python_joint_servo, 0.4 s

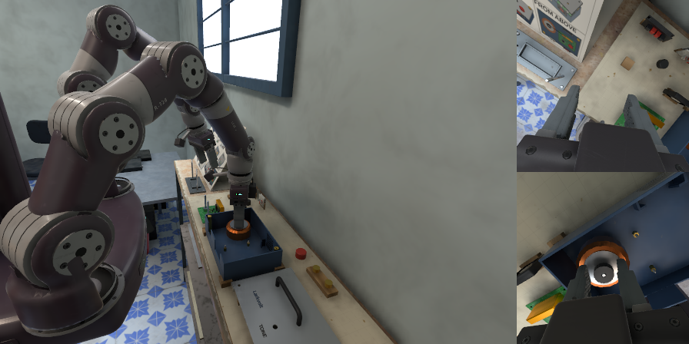R joints -36 29 20 91 0 40 57, 403 61 920, 1 0 -100, -35 -94 0, 37. L joints 24 -4 22 123 -2 21 3, 368 329 1008, 28 14 -95, 42 -91 -1, 61. Torso joints 686. Base. Camera 196 -556 1336, 36 85 -38, 93 -37 5
right.servo_j([-0.632, 0.509, 0.340, 1.585, -0.008, 0.702, 0.996])
right.gripper.move(0.037)
left.servo_j([0.416, -0.073, 0.380, 2.149, -0.039, 0.369, 0.053])
left.gripper.move(0.061)
torso.move(0.686)
base.move(0.000, 0.000, 0.000)

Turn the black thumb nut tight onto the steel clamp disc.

right.servo_j([-0.629, 0.506, 0.346, 1.582, -0.001, 0.702, 0.069])
